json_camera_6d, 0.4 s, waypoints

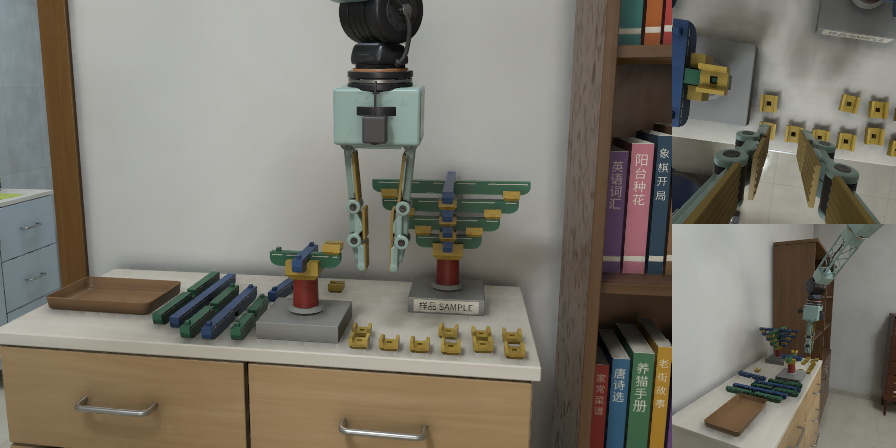R 63 42 1007, 1 97 26, 98 4 -18, 32. Camera 378, -1 -98 -19
{"arm": {"position": [0.063, 0.042, 1.007], "rotation": [0.187, -0.258, 0.948, 0.982, 0.040, -0.183], "gripper": 0.032}}

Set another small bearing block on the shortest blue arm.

{"arm": {"position": [0.079, 0.125, 1.008], "rotation": [0.186, -0.196, 0.963, 0.983, 0.028, -0.184], "gripper": 0.032}}
